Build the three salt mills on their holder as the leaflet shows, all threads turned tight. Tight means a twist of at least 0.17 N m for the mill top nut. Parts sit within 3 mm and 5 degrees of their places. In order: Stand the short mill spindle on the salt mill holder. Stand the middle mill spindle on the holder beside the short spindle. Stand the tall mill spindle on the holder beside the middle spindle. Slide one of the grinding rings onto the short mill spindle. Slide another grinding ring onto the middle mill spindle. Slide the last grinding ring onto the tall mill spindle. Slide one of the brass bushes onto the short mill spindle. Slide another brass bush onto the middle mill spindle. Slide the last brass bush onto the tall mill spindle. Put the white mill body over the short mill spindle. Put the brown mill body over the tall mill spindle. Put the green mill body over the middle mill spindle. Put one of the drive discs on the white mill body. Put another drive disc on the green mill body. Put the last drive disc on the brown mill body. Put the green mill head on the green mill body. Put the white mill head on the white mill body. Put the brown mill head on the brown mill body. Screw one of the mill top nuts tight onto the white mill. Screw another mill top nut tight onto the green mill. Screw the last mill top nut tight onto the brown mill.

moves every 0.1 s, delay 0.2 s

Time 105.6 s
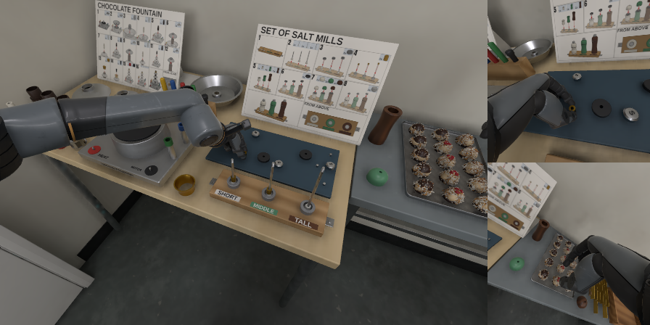C549 R614571327501600500548499588011t517527624i525565625m506544575r487540566e622532219 L499626370541591495510490401001t517466623i525442625m506456574r487460566e409553303 E500549

L502475497i499509497m500500497r500500497
L510468487500498500500m500500497
L519465477500495500500m500500497r500500497
L525465470500493500500
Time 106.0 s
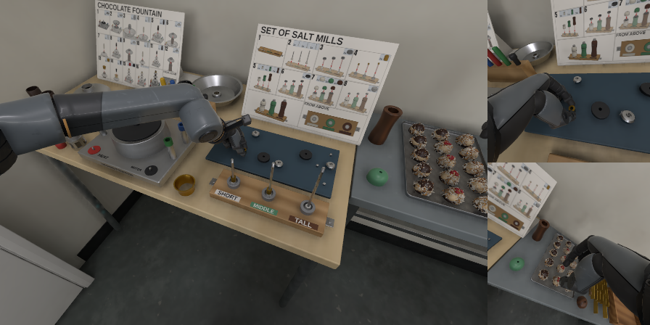C549 R614571327501600500548499588011t517527624i525565625m506544575r487540566e622532219 L499621369541591495509490401000t516465623i524442624m506456570r487460562e409550302 E500549

L528466466500493500500i499510496m500500497r500499497
L530467464500493500500
L530468463499493500500m500500497r500499498
L530468463499493500500
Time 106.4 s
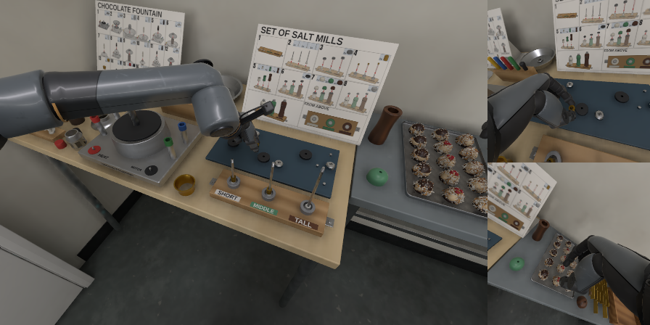C549 R614571327501600500548499588011t517527624i525565625m506544575r487540566e622532219 L509606358541591499519491402000t516464623i524442625m506456567r487459559e411542304 E500549

L530469462499492500500
L531470462499492500500t503491498m500499499r500499499
L531471462500493500500
L531470462500493500500
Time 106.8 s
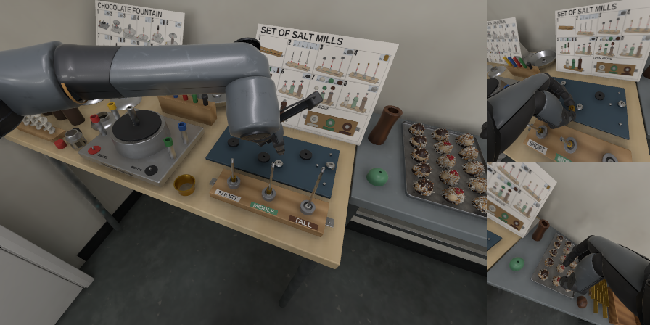C549 R614571327501600500548499588011t517527624i525565625m506544575r487540566e622532219 L521592342542591503530490405000t516465623i524442624m506456564r487458557e421535307 E500549

L529472464499493500500t504490497i499509497
L522486473499495501500
L514500483500497501500
L506505493
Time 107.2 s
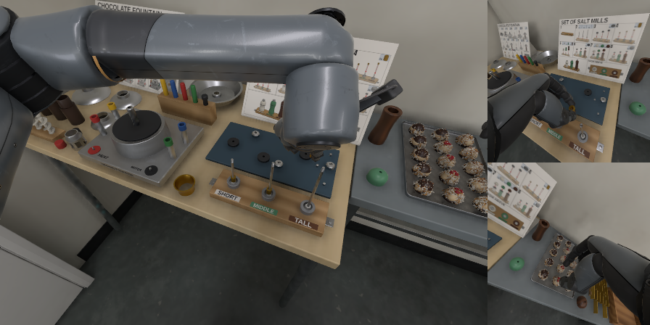C549 R614571327501600500548499588011t517527624i525565625m506544575r487540566e622532219 L534580326541591508540490409000t516465623i524442624m506455564r486458556e437527310 E500549

L501502498
hold
hold
L498504500
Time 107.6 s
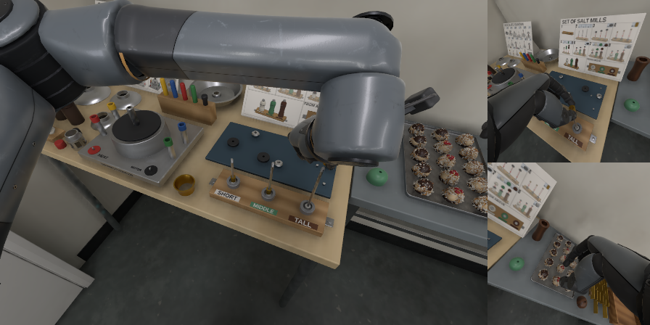C549 R614571327501600500548499588011t517527624i525565625m506544575r487540566e622532219 L538580321540591509543491410000t517464623i525442625m506455564r486458556e443527310 E500549

L497508500
L497509500
L498508500
hold
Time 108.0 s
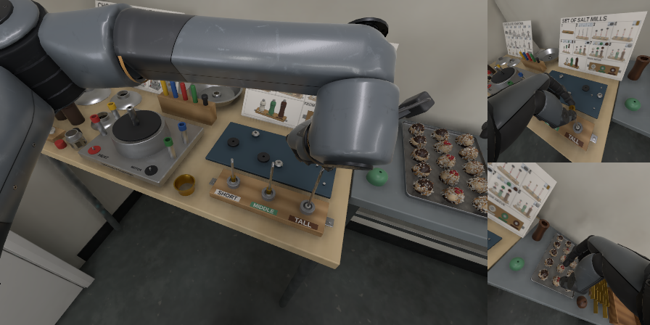C549 R614571327501600500548499588011t517527624i525565625m506544575r487540566e622532219 L537582321540591509543491410000t517464623i525442625m506455564r486458556e442527310 E500549

hold
hold
L500512500
L500524500
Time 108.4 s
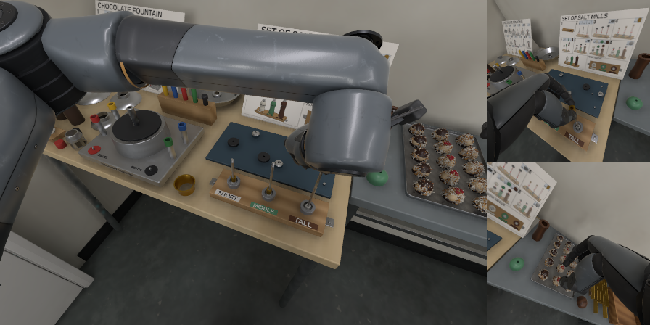C549 R614571327501600500548499588011t517527624i525565625m506544575r487540566e622532219 L537584321540591509543490410000t517464623i525442625m506455564r486458556e442528310 E500549

L500534500
L500539500
L500541499
L500541499
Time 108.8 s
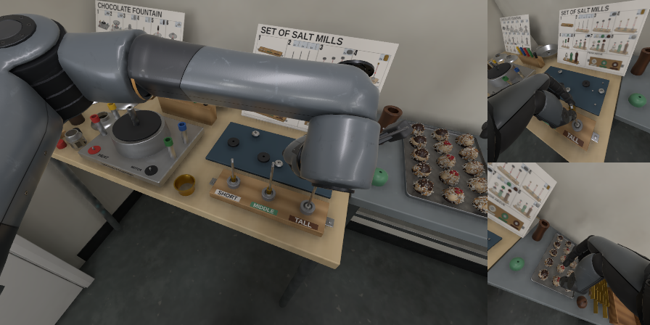C549 R614571327501600500548499588011t517527624i525565625m506544575r487540566e622532219 L537593321540591509543491410000t517464623i525442625m506455564r486458556e444532311 E500549

L500539500
L500535500
L500526500
L500517500
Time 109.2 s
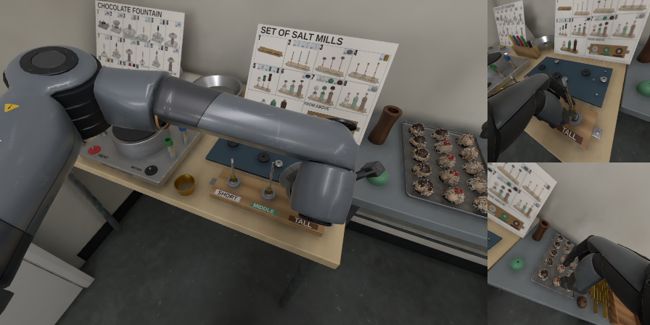C549 R614571327501600500548499588011t517527624i525565625m506544575r487540566e622532219 L537611321540591509543490410000t517464623i525442625m506455564r486458556e446540313 E500549

L499508500
hold
hold
Rt500499500i500502501m500500501
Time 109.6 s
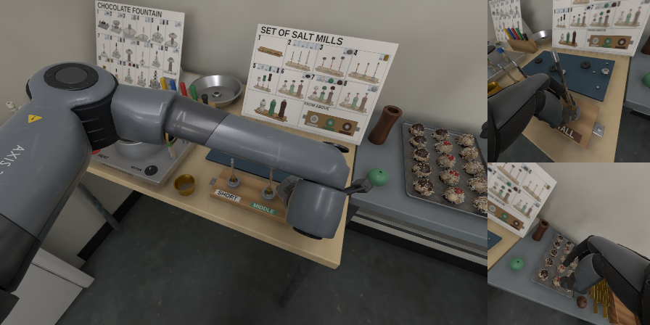C549 R614571327501600500548499588011t517527624i525565625m506544575r487540566e622532219 L537619321540591509543491410000t517464623i525442625m506455564r486458556e448544313 E500549

Rt500491501i501512502m500501511
Rt500477502i502523502m500510532
Rt500467500i503533499m500538546
Rt501472498i503526498m500560537
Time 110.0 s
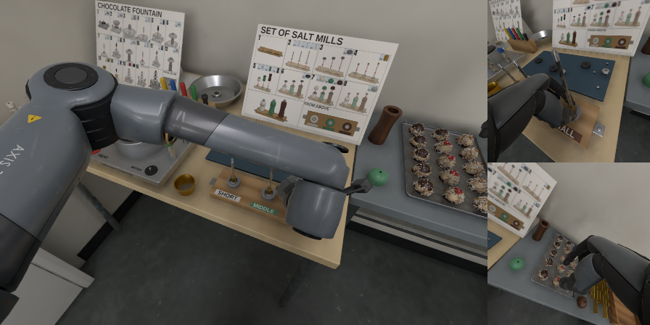C549 R614571327501600500548499588019t517523624i526572627m506543582r487540566e622532219 L537619321540591509543491410000t517464623i525442625m506455564r486458556e448544313 E500549

Rt500480496i502517496m500553517
Ri501508497m500527501
Rm500510499
hold
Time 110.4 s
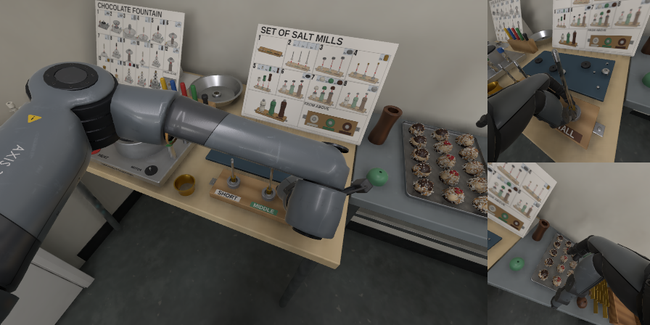C549 R614571327501600500548499588095t517490623i529602625m506601625r487540566e622532219 L537619321540591509543491410000t517464623i525442625m506455564r486458556e448544313 E500549

R507501500500502500500t500505501i500496500m500494500 Lt501496499i499505498
R519504500501504501500t500510502i499491500m500488500 L500500500t500501500i500501500
R534507501501506502500t500512502i499491500m500488500 Li500499500
R546510501502509502500t500514500i499494498m500488500e500504497 Lt500501500i500498500
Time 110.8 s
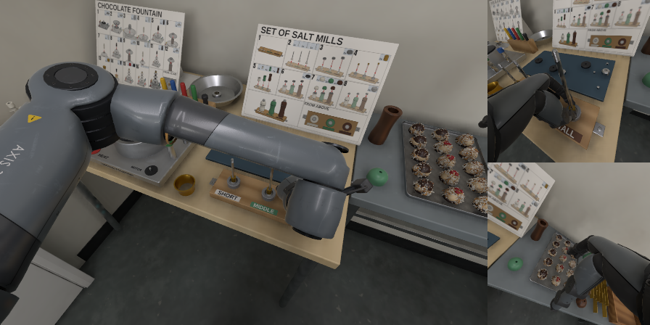C549 R616571327501600500550499587094t517490623i528599626m506602625r487540566e622532219 L537619321540591509543491410000t517465623i525442625m506455564r486458556e448544313 E500549

R553511501502511502500t500511500i499494499m500495500 Lt500502500i500498500
R554511501503511502500t500504500i500497500m500495500 Lt500503500i500497500
R553511501503510502500t500503500i500496500m500496500 L496496498t500505500i500495500m500501504r500501504
R553511501503510501500t500504500i500499500m500497500e502499508 L488489494m500500506r500502506
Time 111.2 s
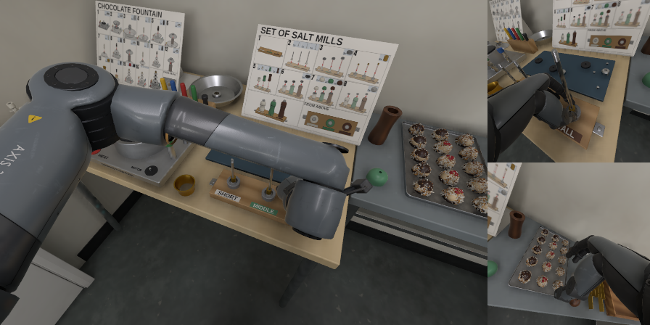C549 R636576328497600503561499579068t517505624i527589625m506590625r487540566e622533218 L537619321540591509543491410004t516467624i525439625m506455564r486458556e448544313 E500549

R553511501502511501500t500501500e503500511 L484479493t500503500m500500506r500502507
R553510501502511502500t500501500i500499500m500498500e504500515 L486470494499500501500m500500506r500501506
R553511502503511502500m500499500 L490461496499500502500m500501505r500500504
R554512502503511501500 L492454499499500504500m500501504r500500503
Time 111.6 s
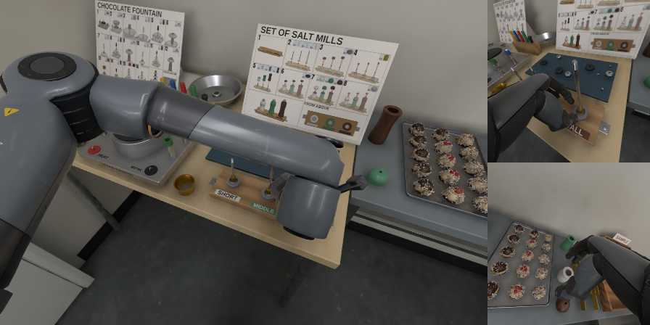C549 R660580329495600507573499569063t517508624i527587625m506587625r487540566e623532221 L532612319540591509543490410010t516472624i525435625m506455570r487460563e444541313 E500549

R549519502502509501500 L484457501499500505500
R539528503502508501500 L468468502499500505500
R525535503502506500500 L455479503499499504500
R510540503 L449487504499499504500
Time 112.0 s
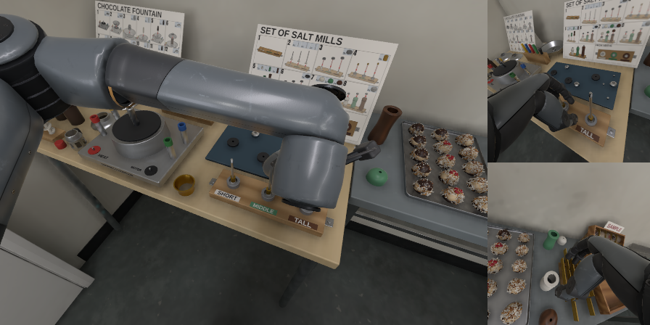C549 R681588330492599511582500557062t517508624i527586625m506586625r487540566e624530231 L525595319534594508543492410010t516472623i525435625m506457574r487460567e437531311 E500549

R501540503 L447491504499500504500
R498537502 L448492504499500505500
R498526501 L449493504499500505500
R499512501 L448493504499499505500
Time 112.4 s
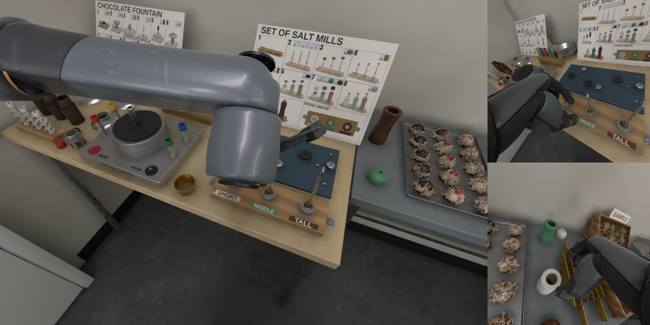C549 R687604332493599512584500554062t517508624i527586625m506586625r487540566e625530240 L504589320529595507544493411010t516472623i525435625m506457574r487460567e417526303 E500549

L447492503499499505500
L448492503499500504500
L448492503499500504500
L448492503499499505500
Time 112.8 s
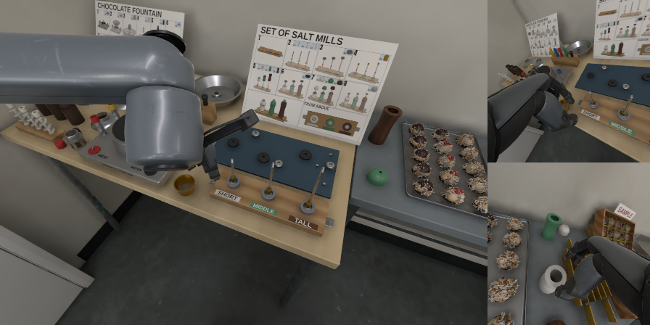C549 R686609332493599512584499554062t517508624i527586625m506586625r487540566e625530243 L481586321523597506545495411010t516472623i525435625m506457574r487460567e396524288 E500549

R500501500 L448492503498499505500
L449492504499500505500
L448492504499500505500
L448492503499499504500
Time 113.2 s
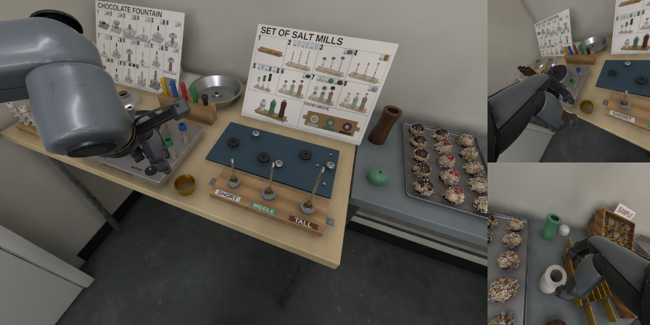C549 R686609332493599513584499554062t517508624i527586625m506586625r487540566e625530243 L458582323517598504546495411010t516472623i525435625m506457574r487460567e382524264 E500549

L448492503499499504500
L448492503499499505500
L449493503499500505500
L449492504499500504500e503503466
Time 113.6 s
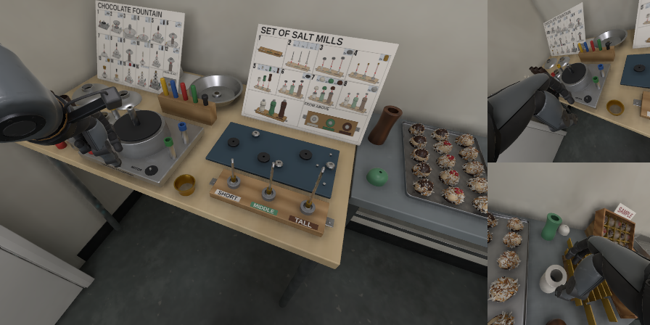C549 R686609332493599513584499554062t517508624i527586625m506586625r487540566e625530243 L436579324511599503547497412010t516472623i525435625m506457574r487460567e377524241 E500549

L448492503499499504500e503505472
L448492503499499504500
L448492503499500504500
L449493503499500505500
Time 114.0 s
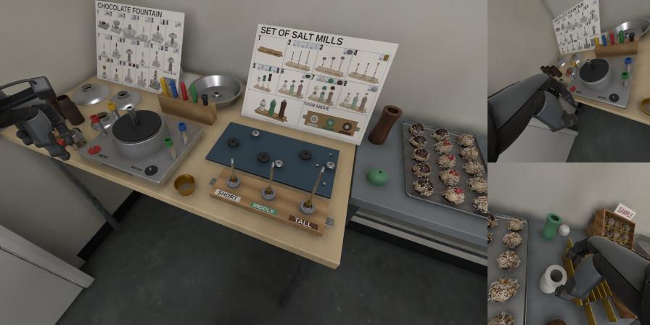C549 R686609332493599513584499554062t517508624i527586625m506586625r487540566e625530243 L413576326506600501547499412010t516472623i525435625m506457574r487460567e378525226 E500549

L454493503499499504500
L463494502499499503500
L476496502500500502500
L490498501
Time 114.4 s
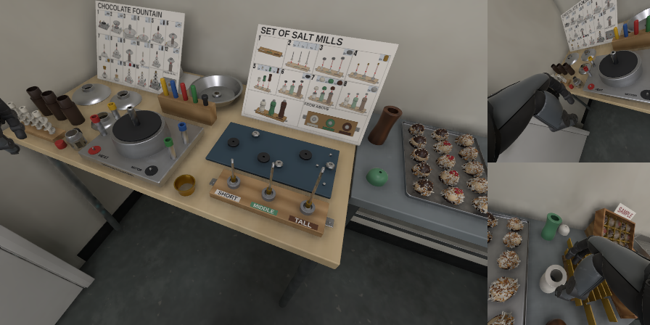C549 R686610332493599513584499554062t517508624i527586625m506586625r487540566e625530243 L392573327500600500548499412010t516472623i525435625m506457574r487460567e380525219 E500549

L498500500
hold
hold
R496505504
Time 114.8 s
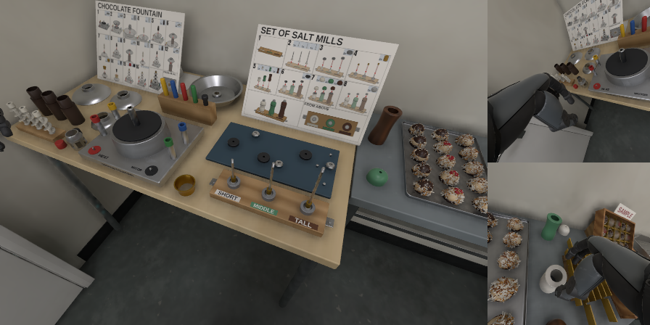C549 R686610332493599513584499554062t517508624i527586625m506586625r487540566e625530243 L388572327499600500547500412010t516472623i525435625m506457574r487460567e380525218 E500549

R492510507501500500500
R494513506 L500500500
R498513503
R499513501
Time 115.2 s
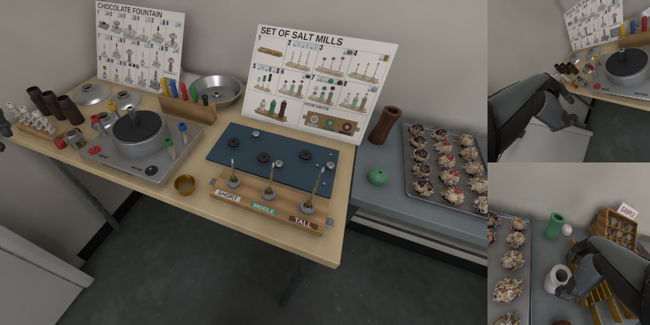C549 R684612334493599513584499554062t517508624i527586625m506586625r487540566e625530244 L388572327499600500547500412010t516472623i525435625m506457574r487460567e381525218 E500549

R499512500
R500508500
hold
hold
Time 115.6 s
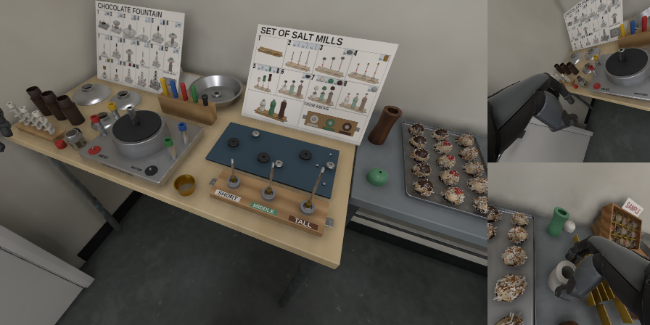C549 R684618335493599513584499554062t517508624i527586625m506586625r487540566e625531247 L388572327499600500547500412010t516472623i525435625m506457574r487460567e380525218 E500549

hold
Rt500504500i500495500m500495500
hold
Rt500504500m500495500
Rt500504500i500495500m500495500
Ri500495500m500495500
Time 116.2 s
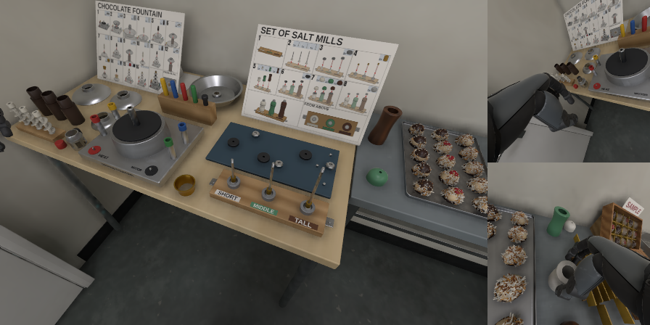C549 R684618335493599513584499554056t517510624i527583625m506582625r487540566e625531248 L388572327499600500547500412010t516472623i525435625m506457574r487460567e380525218 E500549

Rt500504500i500495500m500495500
Rt500504500i500495500m500495500
Rt500504500i499495500m500495500
Rt500500499i500499500m500499500
